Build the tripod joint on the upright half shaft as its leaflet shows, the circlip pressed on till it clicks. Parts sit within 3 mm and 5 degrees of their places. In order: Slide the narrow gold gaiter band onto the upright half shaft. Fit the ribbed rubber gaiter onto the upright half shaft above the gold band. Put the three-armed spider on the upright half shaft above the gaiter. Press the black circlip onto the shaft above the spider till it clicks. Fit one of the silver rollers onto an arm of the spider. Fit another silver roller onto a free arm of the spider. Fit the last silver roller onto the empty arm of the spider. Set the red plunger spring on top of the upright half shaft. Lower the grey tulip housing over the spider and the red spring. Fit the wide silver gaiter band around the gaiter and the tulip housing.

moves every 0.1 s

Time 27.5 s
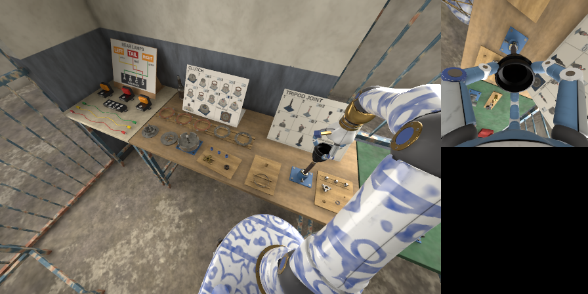C554 R606636342500600501540499592062t500463641i533520641m465520642e569541276

R500505500
R500505500
R500505500
R500505500
R500505500
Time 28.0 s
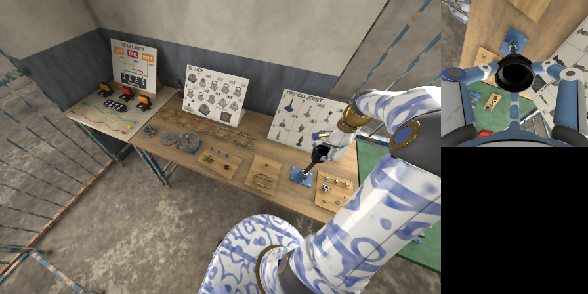C554 R606639342500600501540499592062t500463641i533520642m465521642e570542277

R500506500
R500505500
R500505500
R500505500
R500505500
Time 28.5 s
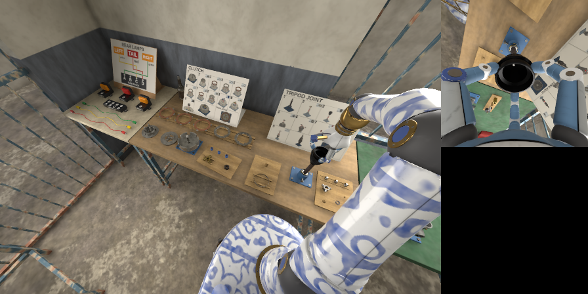C554 R606642342500600501540499592062t500463641i533520642m465521642e571542278

R500506500
R499506499t500510498i484493495m518492494
R500500500
hold
hold
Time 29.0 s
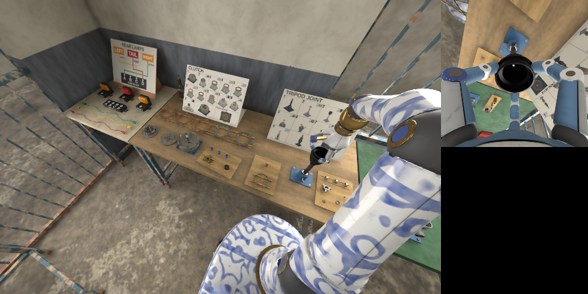C554 R606642342501600501540499592062t500463641i534520642m466521642e571543278

hold
Ri482493494
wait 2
R500499499
R499497499
hold
